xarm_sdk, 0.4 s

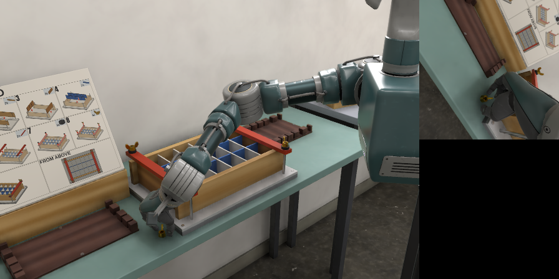R 573 99 -3, -10 -24 -97, 93 -36 -1, 16, tips 15 25 124, 15 68 125, 6 44 74, -10 40 66, -21 39 60. Base. Camera 275 926 660, 18 -88 -43, -98 -19 -3
arm.set_servo_cartesian([572.7, 98.6, -2.6, -179.6, 15.1, 69.0])
arm.set_gripper_position(143)
arm.move_thumb(15.2, 24.8, 124.2)
arm.move_index(15.1, 68.2, 125.2)
arm.move_middle(6.3, 43.7, 74.1)
arm.move_ring(-10.0, 39.9, 66.2)
arm.move_little(-21.5, 38.8, 59.8)
base.move(0.0, 0.0, 0.0)

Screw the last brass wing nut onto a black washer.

arm.set_servo_cartesian([572.8, 99.4, -8.0, -179.6, 14.9, 69.2])
arm.set_gripper_position(133)
arm.move_thumb(15.2, 25.8, 124.2)
arm.move_index(15.3, 68.4, 124.8)
arm.move_middle(6.2, 43.7, 74.5)
arm.move_ring(-10.1, 40.4, 66.1)
arm.move_little(-21.1, 39.3, 59.7)
base.move(0.0, -0.1, 0.0)
